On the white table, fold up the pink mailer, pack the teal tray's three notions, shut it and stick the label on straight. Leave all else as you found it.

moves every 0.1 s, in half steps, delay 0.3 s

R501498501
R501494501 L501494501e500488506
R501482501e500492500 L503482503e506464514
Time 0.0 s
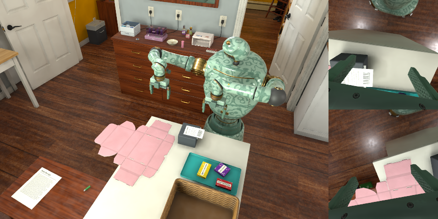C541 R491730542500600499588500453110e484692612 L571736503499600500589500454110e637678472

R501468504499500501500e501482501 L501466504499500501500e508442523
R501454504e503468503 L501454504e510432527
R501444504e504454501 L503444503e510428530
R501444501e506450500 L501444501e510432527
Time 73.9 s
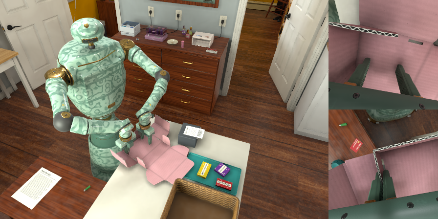C541 R445768459493600507566500575003e387683434 L470774484500600500577499436054e496699549

hold
hold
R499500501497500497500
R496494504493500493500
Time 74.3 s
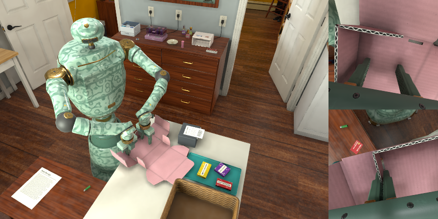C541 R446770458491599509566500575003e388685435 L470774484500600500577499436054e496699549

R493488507493502493500
R491486508494502494519
hold
R499498501
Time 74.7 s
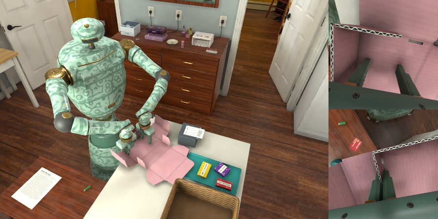C541 R445768459495600505566500575003e387684434 L470774484500600500577500436054e496699549

hold
R504502493500500500500
R524504476497500497500
R546506458496500496500
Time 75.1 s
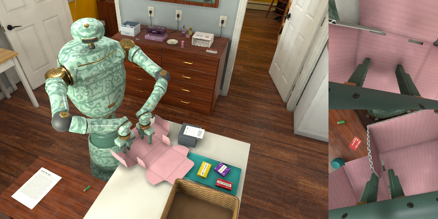C541 R444767460497600503567500574022e385682433 L470774484500600500577500436054e496699549

R568506441
R581504428497500497500
R581502428
R573502434
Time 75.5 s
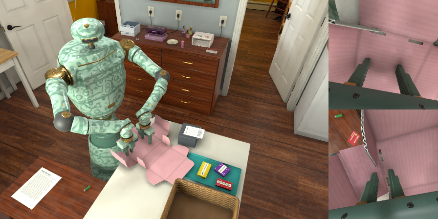C541 R450767454499600501567500574022e387683434 L470774484500600500577499436054e496699549

R557502450
R541502465
R521502482
R509502492
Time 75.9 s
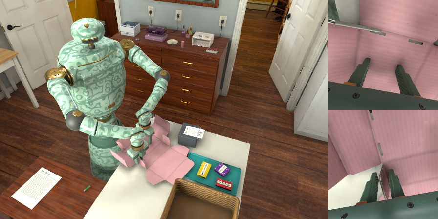C541 R466767440500600500567500574022e397687440 L470774484500600500577500436054e496699549

hold
R503502497500500500497
hold
R501502499500500500497
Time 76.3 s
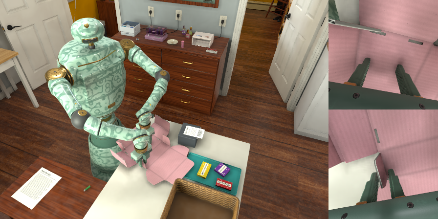C541 R469767437500600500567500574022e401689444 L470774484500600500577500436054e496699549

hold
R500502497500500500497
hold
R503502497500500500497
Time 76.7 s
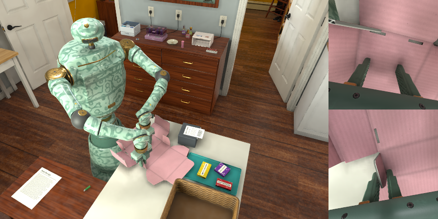C541 R469767437500600500567500574016e401688444 L470774484500600500577500436054e496699549

hold
R503502497500500500497
R501504499
R500504497501500501497
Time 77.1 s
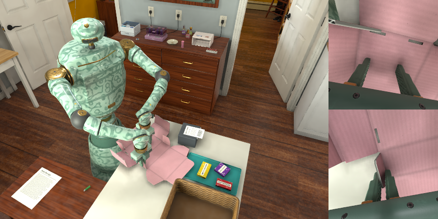C541 R469767437500600500567500574010e401688443 L470774484500600500577500436054e496699549

hold
R499502496499500501500
R494494500496500499500e490484490
R487488504494502494500e479474479
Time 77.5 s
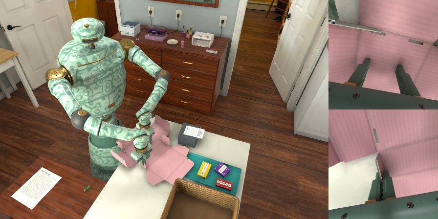C541 R470767438501600500567499575002e401689444 L470774484500600499577500436054e496699549

R483480511493500493507
R479476518494500494500
R473476524494500494507
R470482527494498494500
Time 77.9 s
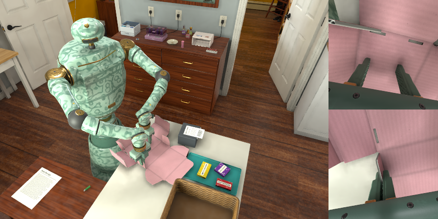C541 R468766438505600496567500574002e399686441 L470774484500600500575500434054e496699549

R470490529494498491500
R470496529494498491500
R469504531494498494500
R469512531494498494500
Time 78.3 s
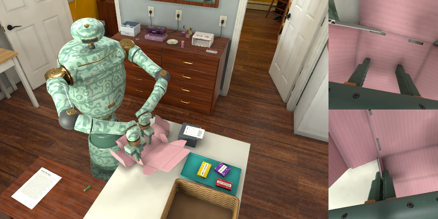C541 R463762442511599490568500574003e392681436 L470774484500600500575500434054e496699549

R470520529494498494500
R472526528494496494500
R476530524496496496500
R480530520497498497500
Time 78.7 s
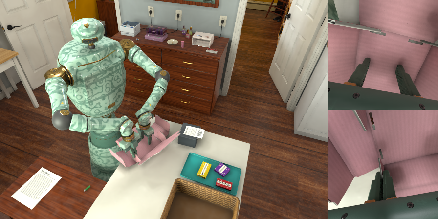C541 R458762447519597483568500574003e386679433 L470774484500600500575500434054e496699549

R484530515497498497500
R489530514497498497500
R491530511
R493528510
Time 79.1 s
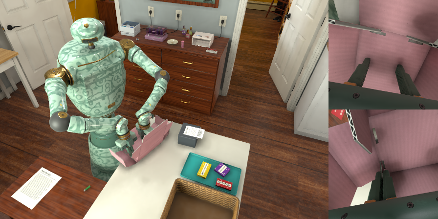C541 R453766451525594477567500574003e382682432 L470774484500600500575500434054e496700549

R497522506
hold
hold
hold
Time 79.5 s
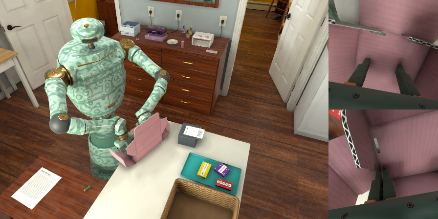C541 R451769453527593476567500574003e382684433 L470774484500600500575500434054e496700549

L504492504
R500514503501498501500 L504452504
L503410500
L500394503500498500511
L501410513499500499500
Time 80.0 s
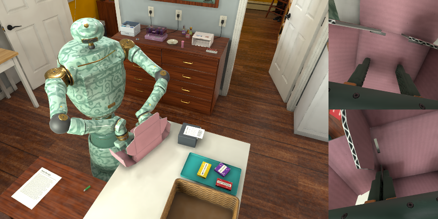C541 R451770453526594477567500574003e382685433 L470774485500600500575500434055e496699549

L505436528496500496500
L509462555494500491500
L512480575492500489500
L514492576490500487500
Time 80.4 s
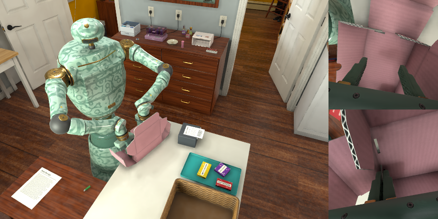C541 R451770453526594477567500574003e382685432 L470755486500600499576499435066e501687550

L511496565493500490500
L505498540497500494500
hold
hold
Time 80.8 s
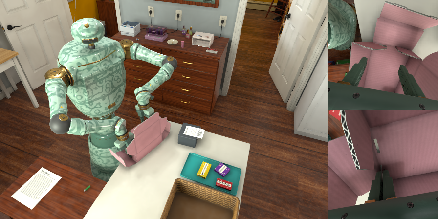C541 R452770453526594477567500574003e382685432 L473750499508599492576489435066e508682562

hold
hold
hold
L503502500
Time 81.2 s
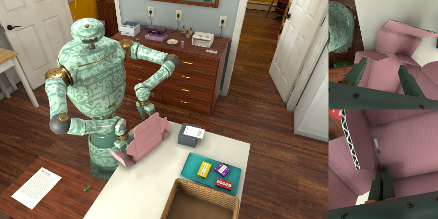C541 R451770453526594477567500574003e382685432 L473749504511599491575486436066e510681566

L504502499
hold
hold
hold
L496516504
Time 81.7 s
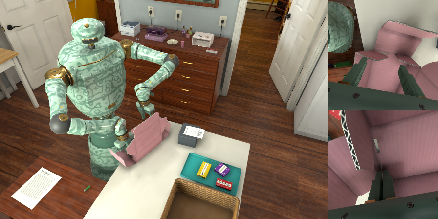C541 R451770453526594477567500574003e382685432 L474749504510599491575486436066e510682566

L493532507
L494540506
L499534501
L503518497
L507504493
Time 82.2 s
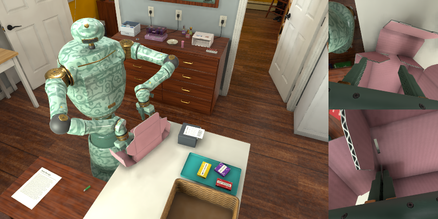C541 R451770453526594477567500574003e382685432 L473753505510599491575486436066e510684566

L517502486
L524502482
L527502479
L527506479
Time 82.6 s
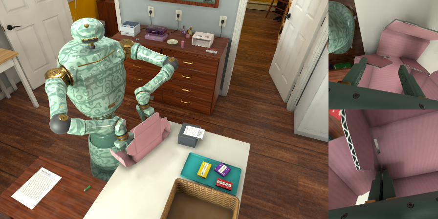C541 R451770453526594477567500574003e382685433 L473756505510599492575487435066e509686566

R500506500 L527508479
R501500499 L526512480
L523516483504500504500
R503500500 L516518487507500510500
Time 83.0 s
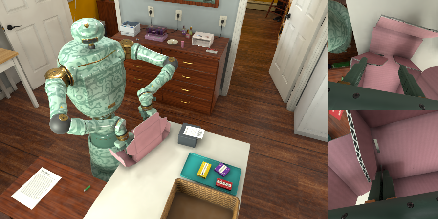C541 R451770453526594477567500574003e382685432 L477756501510599492575487435066e509686565

L511520489508500511500
L507520493508500511500
L503520497507500507500
L500520500
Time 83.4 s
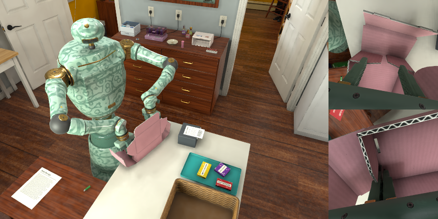C541 R452770453526594478567500574003e382684432 L482757497506600495576492435066e509687564

L497518503500500500500
hold
hold
R500500500499500501521
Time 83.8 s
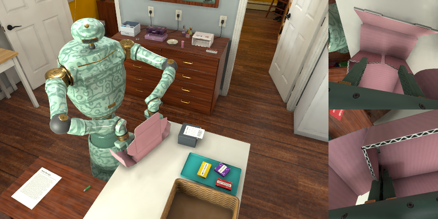C541 R452770453526594477567500574003e382684432 L483759496500600500576500435065e507688562

hold
R501498499
hold
R500494500
